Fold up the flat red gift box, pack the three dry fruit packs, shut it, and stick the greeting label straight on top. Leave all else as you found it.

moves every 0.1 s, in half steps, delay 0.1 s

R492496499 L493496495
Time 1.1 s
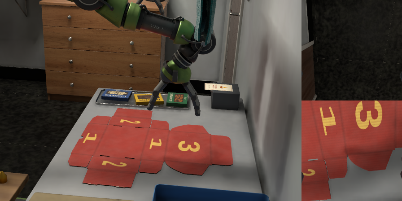C522 R520630556500600500599500486126t500425646i512574647m488574647e456542557 L498605788500600500401500513126t500575645i512426647m488426647e452524731

hold
hold
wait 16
L496498494
L504500489501500498500
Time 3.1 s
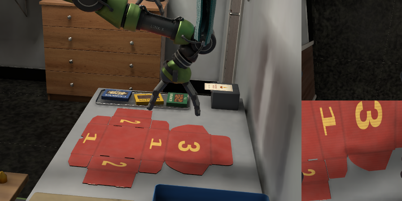C522 R520630556500600500599500486126t500425646i512574647m488574647e456543557 L498605788500600500401500513126t500575645i512426647m488426647e452524731

L515504482500500494500
L531510471501500490500
L546516459501500485500
L563522446500500483500e513558469
L577526432497498478500e514578460
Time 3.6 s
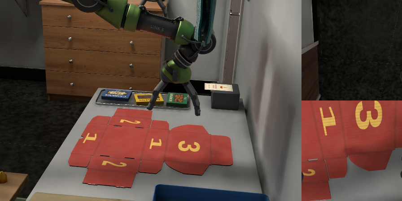C522 R520630556500600500599500486126t500425646i512574647m488574647e456544557 L504607785505600500401504513126t500575645i512426647m488426647e454526729

Re500494500 L589530417496498475500e511590451
L596530400495498471500e513580445
Re499494502 L600530383494500468500
L602528366491500465500
L600526348487502464500
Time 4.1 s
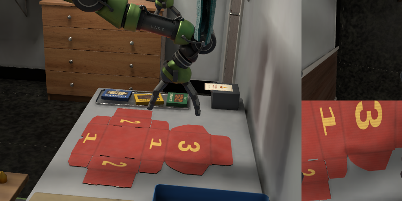C522 R520630556500600500599500486126t500425646i512574647m488574647e456543557 L525614767523597498403523512126t500575645i512426647m488426647e457544719

L595520332483502462500
L586514316482504462500
L571508302479504463500
L555500288475504464500
L539492274470504464500
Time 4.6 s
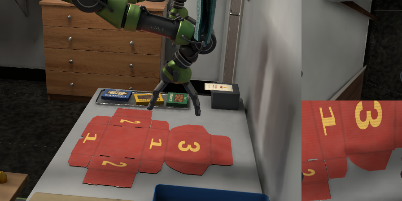C522 R520630556500600500599500486126t500425646i512574647m488574647e456544557 L546619730548587487413549509126t500575645i512426647m488426647e455565702

L521486257465502467500
L506480235460496469500
L487474216454488475500
L468474216448478484500
L450476232446474496500
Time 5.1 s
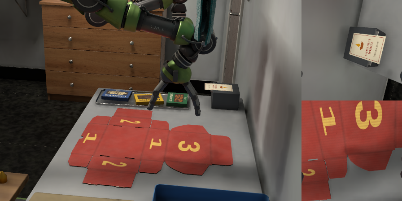C522 R520630556500600500599500486126t500425646i512574647m488574647e456544557 L552616676567567469428569493126t500575645i512426647m488426647e444585681

L435480261446472509500
L425482290447474518500
L417486314451476525500
L410490335454478528500
L405492352460482530500
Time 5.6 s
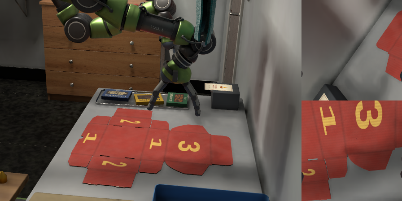C522 R520630556500600500599500486126t500425646i512574647m488574647e456544557 L539612624571557460430554454126t500575645i512426647m488426647e429596665

L405492371463486532500
L409492390468490531500
L417494410473492529500
L428496428479496524500
L441494445485498520500
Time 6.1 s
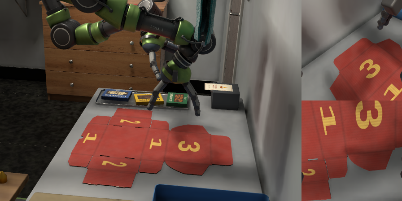C522 R520630556500600500599500486126t500425646i512574647m488574647e456544557 L520611596563561452428523435126t500575645i512426647m488426647e419601659

L456496461488498515500
L474496478
L487498489496500505500
hold
hold
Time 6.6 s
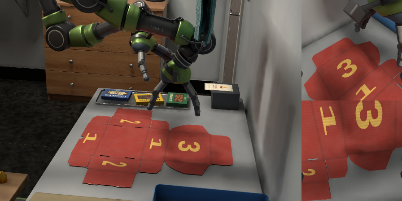C522 R520630556500600500599500486126t500425646i512574647m488574647e456544557 L511610588557563448427510432126t500575645i512426647m488426647e415602657

hold
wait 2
L497498503
L495496502
hold
hold
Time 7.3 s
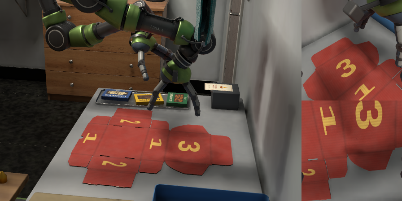C522 R520630556500600500599500486126t500425646i512574647m488574647e456544557 L511610588556564447427509433126t500575645i512426647m488426647e415602657

hold
R500498494498506495500t500501500i500499500m500499500 Lt500498500i500502500m500502500
R509498486494514492500t500510500i500490500m500490500e494514494 Lt500490500i500510500m500510500
R521500478490526486500t500512500i500488500m500488500e485534488 Lt500488500i500512500m500512500
R527500471488534481500t500511500i500489500m500489500e482550490 Lt500489500i500511500m500511500
R533500467486538478500t500510499i500490499m500490499 Lt500489500i500511500m500511500
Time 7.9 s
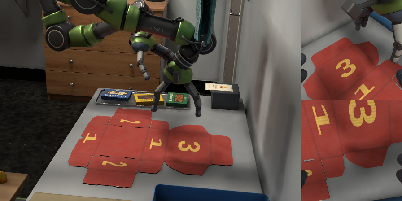C522 R522630555503600498598497482120t500431646i512568647m488568647e455546556 L511610588556564447427509433120t500569646i512432647m488432647e415602657

R533498465489540477500t500511500i500489500m500489500 Lt500489500i500511500m500511500
R532496464489542477500t500511500i500489500m500489500 Lt500489500i500511500m500511500
R529494466491542478500t500512500i500488500m500488500 Lt500498500i500501500m500501500
R526494467490542480500t500511497i500489496m500489496 Lt500487500i500510500m500510500
R526492467492544480500t500511493i500489492m500489492 Lt500499500i500500499m500500499
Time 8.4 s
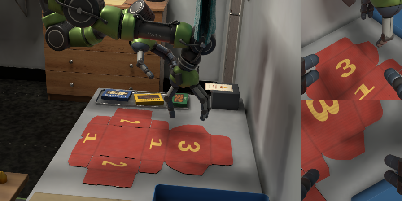C522 R531630546517597485585478452083t500449646i512549647m488549647e452554553 L511610588556564447427509433086t500552646i512449647m488449647e415602657

R522490467494544481500t500512486i500487485m500487485 Lt500488500i500510500m500510500
R522488467496544482500t500508495i500498500m500498500 Lt500502500i500500499m500500499
R518488468498544482500t500512497i500493499m500493499 Li500501500m500501500
R517488470500544483500t500504494i500497494m500497494 Lt500504499i500498500m500498500
R514486471500544483500t500507497i500492495m500492495
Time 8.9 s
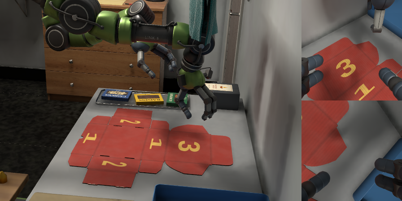C522 R537629539523594474561465429054t500465637i512537640m488537640e450558551 L511610588556564447427509433076t500547646i512454646m488454646e415602657

R514484473502544484500t500512494i500490495m500490495
R509486474503546484500t500497499i500502500m500502500
R509484475506546483500t500504494i500496495m500496495
R506484477506546483500t500492498i500505497m500505497
R505484479508544484500t500495499
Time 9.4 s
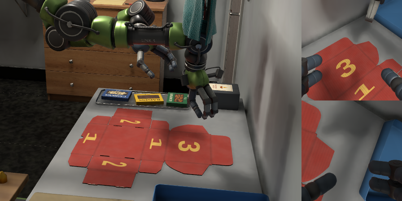C522 R541626532524591467529461413039t500472631i512528633m488528633e447562548 L511610588556564447427509433078t500548645i512453647m488453647e415602657

R505482479509544486500
R504482482511544487500
R502482484512544485500
R501482485513544486500
R499480485515542486500
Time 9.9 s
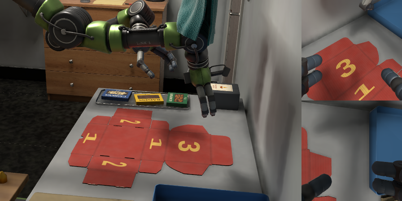C522 R543623528522591466494467406047t500467629i512531631m488531631e443567546 L511610588556564447427509433078t500548645i512453647m488453647e415602657

R500478487517542487500
R499478491518542485500
R498480493520542486500
R498478493522540486500
R498476495524540487500
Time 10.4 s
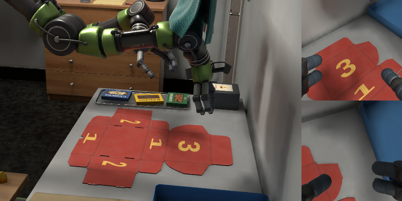C522 R543619525522593471461481410047t500467629i512532631m488532631e440572544 L511610588556564447427509433078t500548645i512453647m488453647e415602657

R499474497524538487500
R498472499524538487500
R498472499525536488500
R497472501528536487500
R497474501524530487500
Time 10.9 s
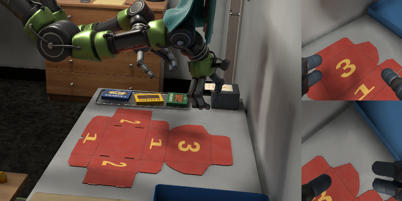C522 R543614524523596482435501424047t500467629i512532631m488532631e436576543 L511610588556564447427509433078t500548645i512453647m488453647e415602657

R497480503518522491500
R497488503510512495500
R499492502505506498500
R497498501
hold
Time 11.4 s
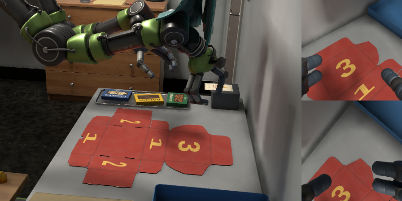C522 R543610525527596490425515436047t500467629i512532631m488532631e433578542 L511610588556564447427509433078t500548645i512453647m488453647e415602657

hold
hold
hold
R495496502
hold
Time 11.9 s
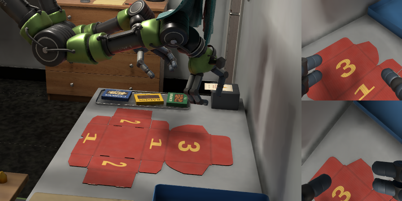C522 R543610525527596491425515436047t500467629i512532631m488532631e433578542 L511610588556564447427509433078t500548645i512453647m488453647e415602657

hold
hold
hold
hold
hold
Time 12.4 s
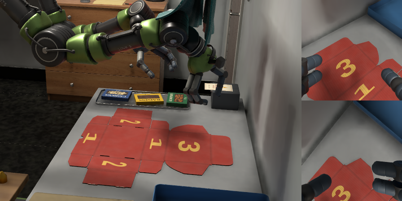C522 R543610525527596490425515436047t500467629i512532631m488532631e433579542 L511610588556564447427509433078t500548645i512453647m488453647e415602657

hold
L499500502
R497506501e504504499 L499508502e505506498
R497520501e504518499 L497520501e505520498
R497536501e504534499 L497536501e503536499
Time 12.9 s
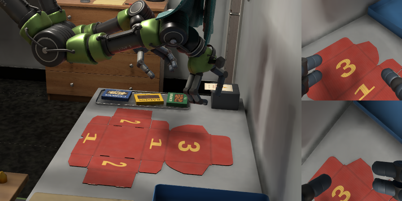C522 R543610525527596490425515436047t500467629i512532631m488532631e433579542 L511610588556564447427509433078t500548645i512453647m488453647e415602657

R497550501e503544499 L497550501e503546499
R499560502e502548501 L499560502e500550500
R497558501e502548501 L497558501e500550500
R497552501e502548501 L497554501e503548499
R497548501e503546499 L497548501e503548499
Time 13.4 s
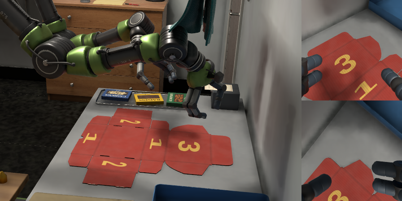C522 R543621525527596491425515436047t500467629i512532631m488532631e433588542 L511621588556564447427509433078t500548645i512453647m488453647e415611658

R497544501e504546499 L497546501e505548498
R497548501e504546499 L497548501e505550498
R497546501e504548499 L499548502e505550498
R497550501e504548499 L499550502e504550499
R499548502e504548499 L499548502e505550498
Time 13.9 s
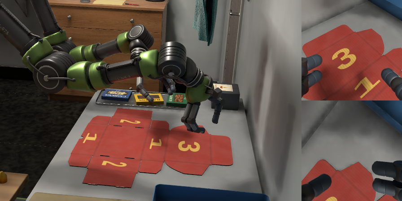C522 R543631525527596491425515436047t500467629i512532631m488532631e433599542 L511631588556564447427509433078t500548645i512453647m488453647e415622658

R499548502e504548499 L497548501e504550499
R497542501e504548499 L497544501e505550498
R497532501e504542499 L497532501e508544496
hold
L497504501
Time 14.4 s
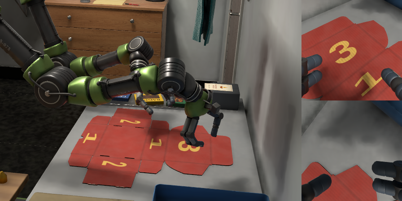C522 R543642525527596490425515436047t500467629i512532631m488532631e433611542 L511643588556564447427509433078t500548645i512453647m488453647e415634657

hold
L497500501
hold
hold
hold
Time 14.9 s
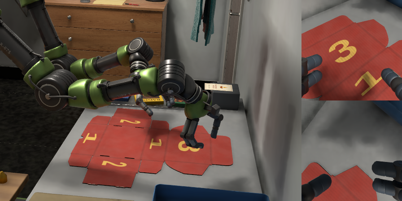C522 R543643525527596490425515436047t500467629i512532631m488532631e433612542 L511643588556564447427509433078t500548645i512453647m488453647e415635657

hold
hold
hold
hold
hold
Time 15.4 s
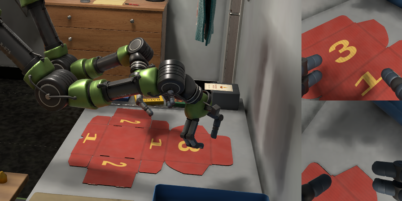C522 R543643525527596491425515436047t500467629i512532631m488532631e433612542 L511643588556564447427509433078t500548645i512453647m488453647e415635657

hold
hold
hold
hold
hold
R499514504 L513514498499500497500
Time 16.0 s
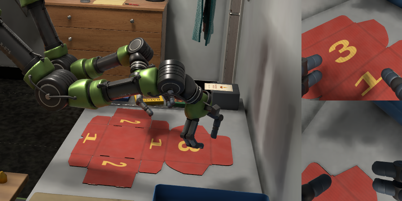C522 R543643525527596491425515436047t500467629i512532631m488532631e433612542 L511643588556564447427509433078t500548645i512453647m488453647e415635657

R502532507 L533532497496498494500
R503558510500498500500 L558556493491496488500
R507576511 L575572492488494485500
R507586511500498500500 L584582491486494485500
R509584512 L581584492486494485500
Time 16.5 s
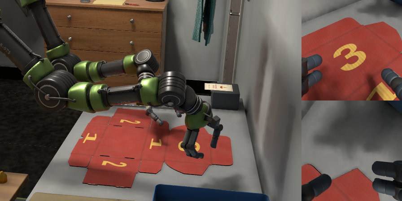C522 R544653526527596491425515435047t500467629i512532631m488532631e433613542 L521653586561557445429510431078t500548645i512453647m488453647e418634657

R505572510501498498500 L565572495488496485500
R502558507 L544560496491496488500
R498544506 L522546499494496492500
R499536504500500500500 L509538499496496494500
R499526504 L502530501
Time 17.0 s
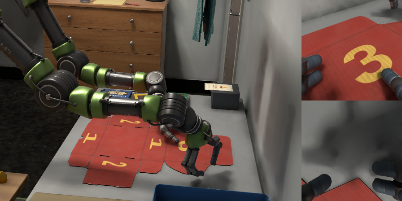C522 R545668528527596491426515435047t500467629i512532631m488532631e433613543 L533667585568548444432511428078t500548645i512453647m488453647e425630656

R499520504 L502524501
L501522503500498500500
hold
L500522500t500500501m500499500
hold
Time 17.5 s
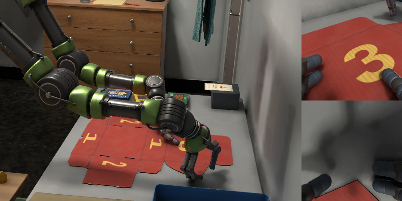C522 R545671528527596491426515435047t500467629i512532631m488532630e434612543 L533668585569544442432510427079t500549645i512453647m488453646e426630656

hold
Lt500500501
Lm500498501
R503502499 Lt500500501
R503504497
hold
R503502499
Rm500501501 Lm500497500
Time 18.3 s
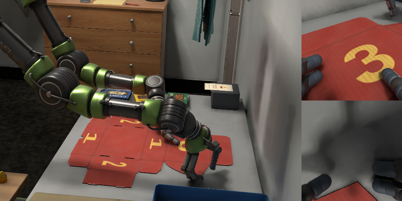C522 R545671528527596491426515435047t500467629i512532631m488531630e434611543 L533668585569544443433510427078t500549646i512453647m488453647e426630656

hold
hold
R500504500
Rm500501501
R500506500m500502501 Lm500496501
R500508500m500502502
hold
Lm500496500
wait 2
R502506505m500503503
R503506510 L500524500
R502506518m500503503 L500526500
R500508523
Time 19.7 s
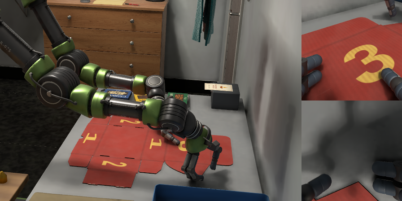C522 R545671528527596491426515435047t500467629i512532631m488532630e435610543 L533668585569544442433510427078t500548646i512453647m488453647e426630656

R502510526 L499526502
R502510524 Lt500501500
R503510522
R501510522
Rm500498501
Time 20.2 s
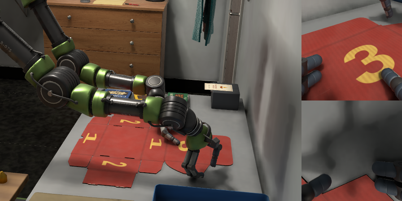C522 R546671532527596491426515435048t500467629i512532631m488534631e435611545 L534668585569544442433510427079t500549646i512453647m488452647e426630656

hold
Rm500495500
Rm500493500
hold
Rm500491499 Lm500498500
R497508514
R497504516m500490499
R497494516m500489498
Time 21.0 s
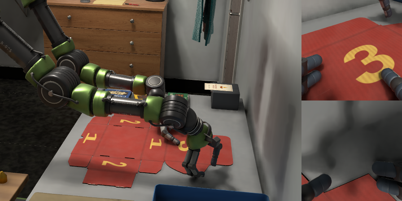C522 R546671532527596491427514434050t500467629i512532631m488537632e435611545 L534668585569544442433510427079t500548645i512453647m488452646e426630656

R497486516m500488498
R498476518m500487496 Lt500502500m500498501
R499470521m500485495
R502464526503502499500m500484495
R503462535505500498500m500483494 Lt500502501m500499501
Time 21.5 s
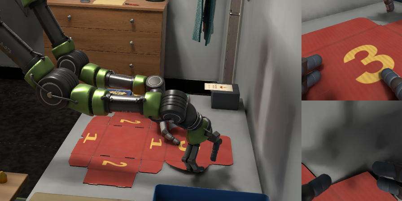C522 R546666533528596491426515434050t500467629i512532631m488537633e434612546 L534668585569544443433510427079t500548645i512453647m488451647e426630656

R502462543508496494500m500483494
R502464549512492491500m500482494 Lt500503501
R501470547513488488500m500484495 Lm500501500
R500476536511484487500m500486497 L498526499m500502500
R497484503509478486500m500500501 L498526499506500502500t500504500
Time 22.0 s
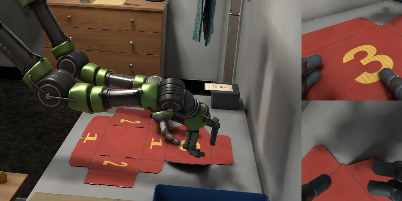C522 R546658541533594498432523430043t500467629i512532631m488522627e432614547 L534668585569544443433510427079t500548646i512453647m488451647e426630656

R490488473509470486500m500509504 Lt500504500m500501500
R485508457517466487500m500511504 Lt500503500
R486522455523468489500
R490526463525474490500m500504501
R491522471520480492500
